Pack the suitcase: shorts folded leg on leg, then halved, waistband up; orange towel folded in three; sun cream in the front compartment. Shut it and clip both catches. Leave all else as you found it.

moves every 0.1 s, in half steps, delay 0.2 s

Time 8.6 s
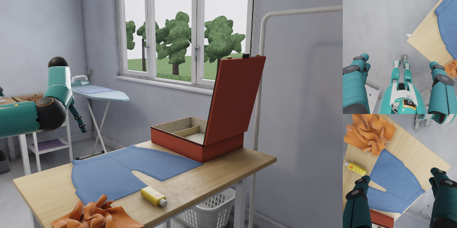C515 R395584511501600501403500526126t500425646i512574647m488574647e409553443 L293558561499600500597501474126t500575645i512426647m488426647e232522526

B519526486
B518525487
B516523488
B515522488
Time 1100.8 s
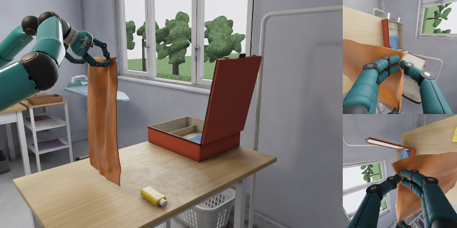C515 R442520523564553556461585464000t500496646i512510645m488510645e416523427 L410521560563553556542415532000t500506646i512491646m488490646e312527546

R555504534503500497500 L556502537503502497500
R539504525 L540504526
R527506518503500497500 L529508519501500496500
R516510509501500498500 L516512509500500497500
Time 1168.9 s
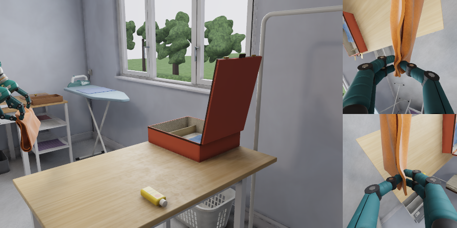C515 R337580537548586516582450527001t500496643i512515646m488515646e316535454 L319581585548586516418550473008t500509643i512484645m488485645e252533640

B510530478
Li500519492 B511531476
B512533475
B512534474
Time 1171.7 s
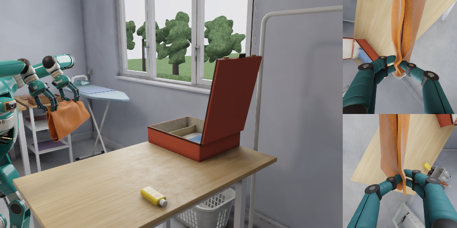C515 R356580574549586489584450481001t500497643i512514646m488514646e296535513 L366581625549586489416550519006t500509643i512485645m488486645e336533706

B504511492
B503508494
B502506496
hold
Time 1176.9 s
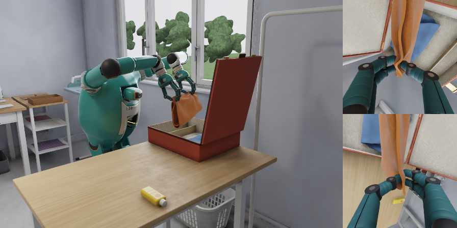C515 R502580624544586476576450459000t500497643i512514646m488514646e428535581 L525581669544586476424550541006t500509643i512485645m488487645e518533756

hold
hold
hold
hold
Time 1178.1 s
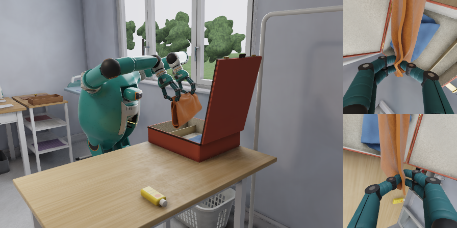C515 R502580623544586476576450459000t500497643i512514646m488514646e428535581 L525581669544586476424550541006t500509643i512485645m488487645e517533756

hold
hold
hold
hold
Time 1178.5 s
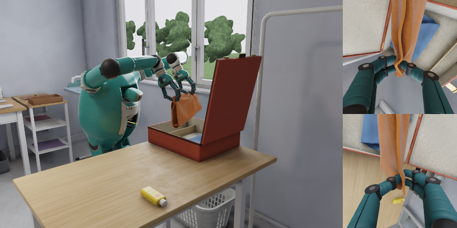C515 R502580623544586476576450459000t500497643i512514646m488514646e428535581 L525581669544586476424550541006t500509643i512485645m488487645e517533756

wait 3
R509500504500502500500 L513500501500502500500
R518500506500506500500 L529500501500506500500
R529500509500508502500 L544500502500508502500
R538502511500510502500 L554502501502510501500
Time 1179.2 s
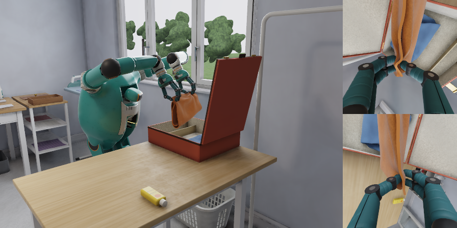C515 R504581624544586476576450458000t500497643i512514646m488514646e430535582 L528581669544586476424550542006t500509643i512485645m488487645e518534757

R540504513502510501500 L560504500502512501500
R538504511502510501500 L558504500500512502500
R535504510500510502500 L555504499500510500500
R535506510500510502500 L553504498502510500500
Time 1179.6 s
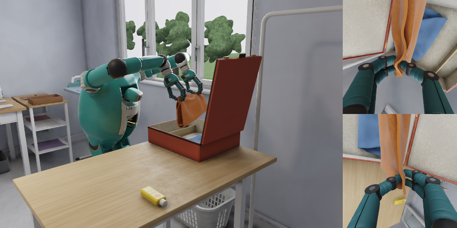C515 R512581627540588474573452452000t500497643i512514645m488514646e438535588 L540582669540588473427548548005t500509643i512485645m488487645e518536760

R533506509500510500500 L550508496502512501500
R532508505502510500500 L546508495500512502500t500477487
R530508503502512501500 L544508494500510500500
R530510503500512502500 L544508494502510500500
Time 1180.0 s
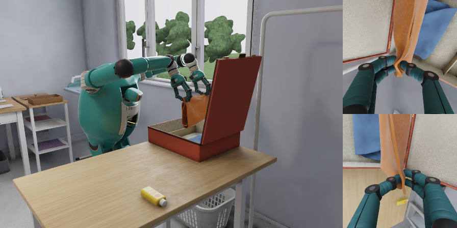C515 R519582628538588471570453447000t500497643i512513645m488514645e444536594 L550583668537588472430547554005t500509643i512485645m488487645e519539759

R527510502500510500500 L541510492502510501500i500519492m500517493
R524510498500510500500 L536510489500510502500
R521510495502510501500 L534510488500512500500
R519512493502510501500 L532512486502512500500
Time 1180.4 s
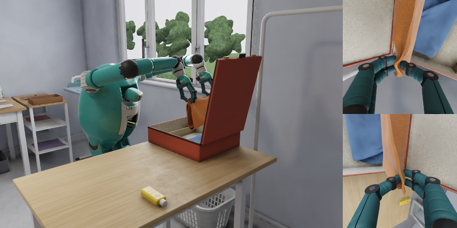C515 R526585629533589469565454440000t500497643i512513645m488514645e449538600 L560585666533589469434545560005t500508643i512485645m488487645e520542756

R517514492500510502500 L527512483502510501500
R516514488500510502500 L524514480502510501500
R515516486502508501500 L523516478502508501500
R515522484502506501500 L523522476502506501500
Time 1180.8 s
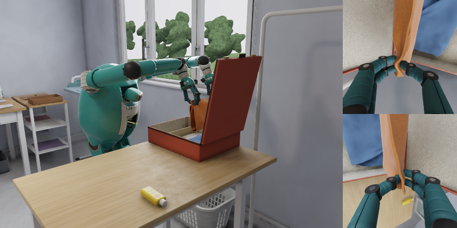C515 R529587627530590468562456435000t500497643i512513645m488514645e452540603 L565588663530590468438544565005t500509643i512486645m488487645e520544750

R514528482502504501500 L523528474502504501500
R514532482502504501500 L523532474502504501500
R516536480502504501500 L523536476502504500500
R514536482502504501500 L522536478502504500500
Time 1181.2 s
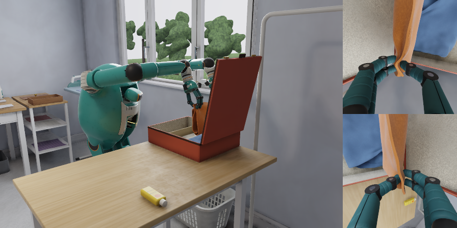C515 R532593623527591469560458431000t500497643i512513645m488514645e453543604 L570593657527591469440541568005t500509644i512486645m488487645e521548741

R508524490 L513524487
R501508498 L503508497502502500500
hold
hold
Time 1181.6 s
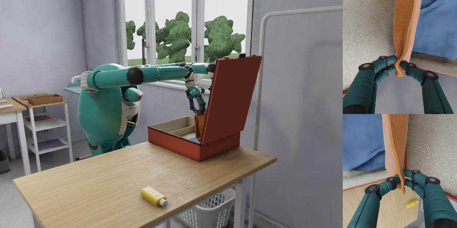C515 R535599620525592469559460430000t500497643i512513645m488514645e454546604 L574600653526592469441540570005t500509644i512486645m488487645e520551736

hold
L502500500
hold
hold
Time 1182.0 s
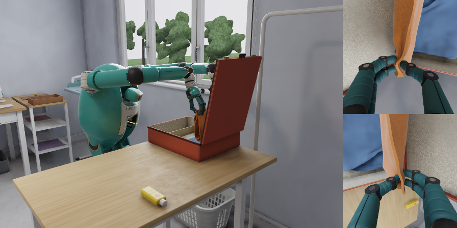C515 R535599621526592469559460430000t500497643i512513645m488514645e454546604 L574600654526592470441540571005t500509644i512486645m488487645e520551736

R504518493502502501500 L509518494500502500500
R509538487502504501500 L515538486500504502500
R509548487503504503500 L513548485503506503500
R506544492503504503500 L510542489504504501500
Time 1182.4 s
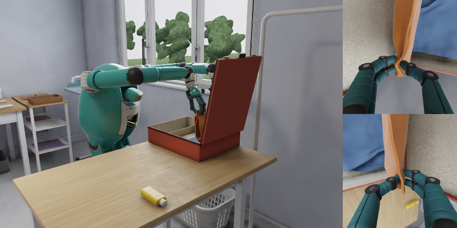C515 R536603620525592470558461428000t500497643i512513645m488514645e455549605 L575604652524592469442539571005t500509644i512486645m488487645e520553733

R502542500505502503500 L504542499505502503500
R497546503505502505500 L497544505505502505500
R492546508505500505500 L492544508507502504500
R488544511507500504500 L491542513507500504500
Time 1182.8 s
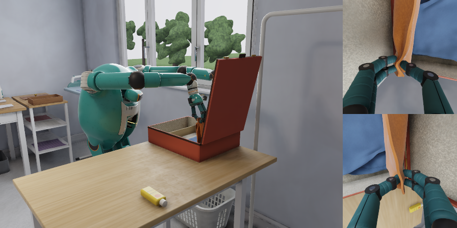C515 R537611619522593472557465426000t500497643i512513645m488514645e456554606 L576612651522593471442536573005t500509644i512486645m488487645e519558728

R485538514507500504500 L487536515507500504500t500476486
R482532519507500504500 L486530518507500504500e503504512
R479528524505500505500 L481528525505502505500e505500521
R476524526505500505500 L478526528505502505500e507502531
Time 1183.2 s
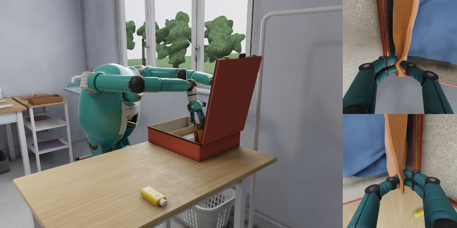C515 R534621622518595477559470425000t500497644i512513645m488514645e455559605 L573621654518595476441530575005t500509644i512486645m488488645e519560729

R473522531505500505500 L475522531507500504500e506504534
R470526530508502506500 L471528534508500506500
R472522529507500504500 L475520533505500505500
R472524529505500505500t500523485 L475524533507500504500
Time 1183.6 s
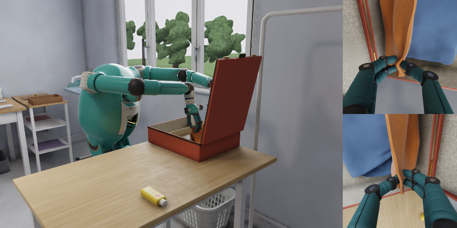C515 R528627629515597482559477423000t500496644i512513645m488514645e455561604 L567627661514597481440524577005t500509644i512487645m488488645e521561736

R474526529505500505500 L475526531507500504500
R476526528505500505500 L476526530505502505500
R476526526505500505500 L476526528505502505500
R474526529505500505500 L476528530505500505500
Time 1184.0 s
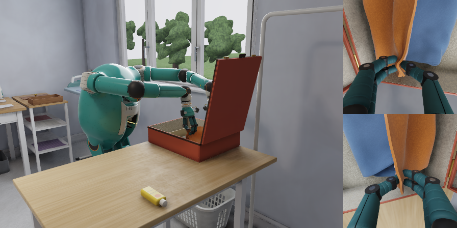C515 R522632635512598485560481422000t500496644i512513645m488514645e454564603 L561633667512598485440519578005t500509644i512487645m488488644e521563742

R476526526505500505500 L476526528505500505500
R476526526505500505500 L478526528505500505500
R477524524505500503500 L479524526505500503500
R480522521505500503500 L483522523505500503500m500516493
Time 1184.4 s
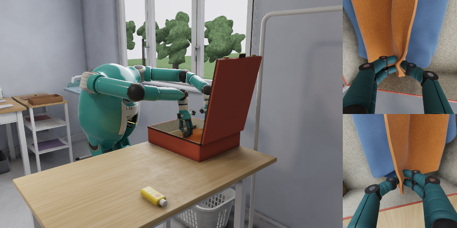C515 R517637641509599489561486422000t500496644i512513645m488513645e454568603 L557638673509599488439515578005t500510644i512487645m488488644e522565747

R487516515 L488516517505502503500
R490512511502500501500 L491512513
hold
R498502500
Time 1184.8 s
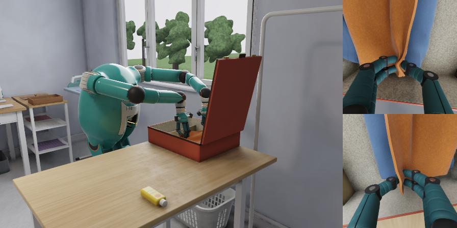C515 R514642645507599492561489422000t500496644i512513645m488513645e453570603 L553642677507599491439511579005t500510644i512487644m488488644e522566750

L500498502
hold
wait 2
R497504505 L497504505
R492510510 L494510510
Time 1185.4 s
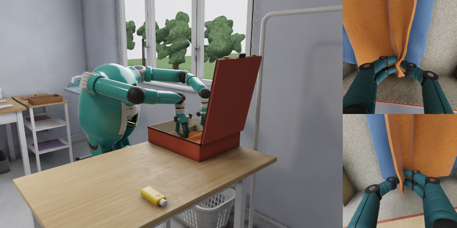C515 R513642646507599492561489422000t500496644i512513645m488513645e453571603 L553643678507599491439511579005t500510644i512487644m488488644e522566750

R490514511 L493512512
R490514511 L490512511
R491514513 L490512511
R491512513 L492512510
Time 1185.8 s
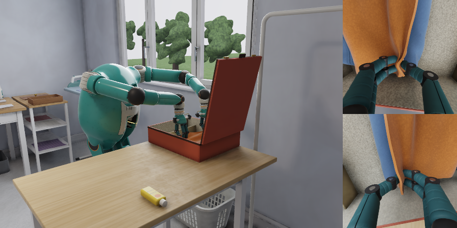C515 R512645648507599492561489422000t500496644i512513645m488513645e453572604 L551645680507599491439511579005t500510644i512487644m488488644e521566753

R494508508 L496506507
L499502502
hold
hold
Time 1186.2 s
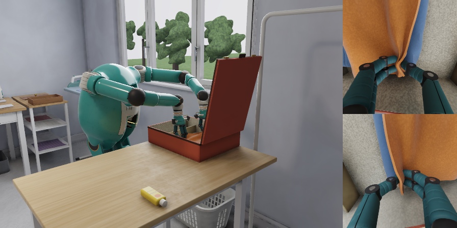C515 R510647650507599492561489422000t500496644i512513645m488513645e454573604 L550647681507599491439511579005t500510644i512487644m488488644e521567754

Rt500523485 Li500517493
Rt500511492i500491496m500491496 Lt500487492i500508497m500506497
Rt500487500i500509500m500508500 Lt500511500i500489502m500488502
Rt500474502i500521502m500521501 Lt500527501i500477502m500476502
Rt500469502i500524502m500523502 Lt500529501i500475502m500475502
Rt500477501i500517501 Lt500522500i500482500
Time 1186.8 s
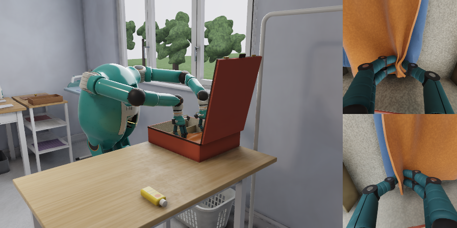C515 R510647649507599492561489422029t500479645i512525646m488525646e453573604 L550647681507599491440511579036t500527645i512473647m488473646e521567754

Rt500489500i500507500m500507500 Lt500508500i500493500m500493500
Rt500497500m500501500 Lt500501500
L500500500500498500500
hold
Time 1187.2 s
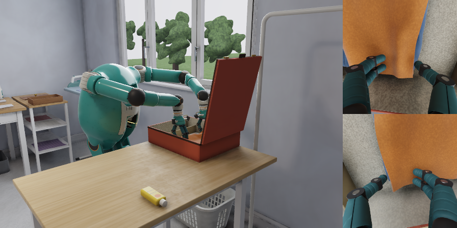C515 R510647649507599492561489422055t500463645i512536647m488536647e453573604 L550647681507599491440511579061t500540645i512462647m488462647e521567754

hold
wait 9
R499490502 L497490503
R495480505 L495480505
R493468506 L495468505
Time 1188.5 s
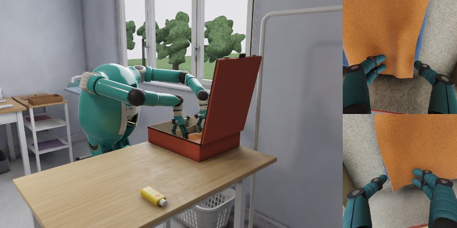C515 R510646650507599492561490422055t500463645i512536647m488535647e454573604 L550646681507599491439511578061t500540645i512462647m488462647e521567754

R493460506 L493462506
R497456503 L495456505
R496456501500498502500 L497454503500498502500
R498456499 L498456499500496502500
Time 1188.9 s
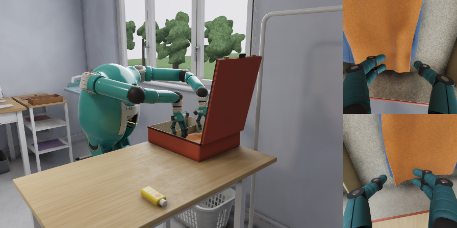C515 R509638651507599492561489422055t500463645i512536647m488535647e454568603 L548638683507599491439511578061t500540645i512462647m488462647e521562757

R495456497500498500500 L498456499500494500500
R495456495500496500500 L498456500500494500500
R493454496 L498456500
R490456494 L497454497500496500500
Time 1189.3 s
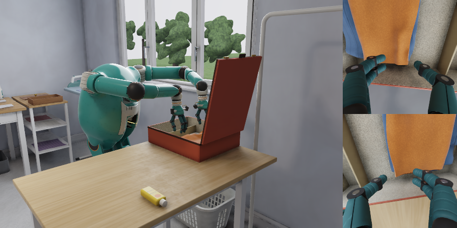C515 R508628650507599492563490423055t500463645i512536647m488535647e453563601 L548628683507599492436511576061t500540645i512462647m488462647e521557758

R492456492500498500500 L498456499
R492460492 L498460499500496500500
R492466494500498502500 L498466499502496501500
R495474495 L498474499
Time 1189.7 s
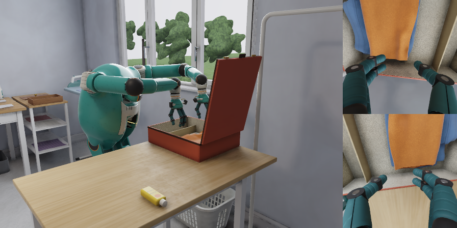C515 R506618649507599492564490424055t500463645i512536647m488535647e451557599 L547618682507599492434511574061t500540645i512462647m488462647e521553759

R497482497 L498482499500498500500
R498492499 L500492500
hold
hold
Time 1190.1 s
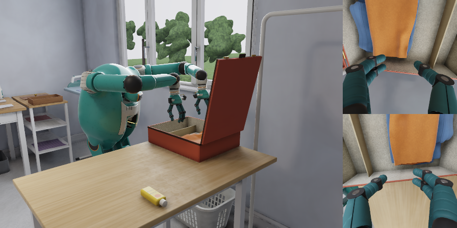C515 R505614648506600493565490424055t500463645i512536647m488535647e451555598 L547614682507599493433510573061t500540645i512462647m488462647e521551758

L500500498
hold
R500500500500498500500
hold
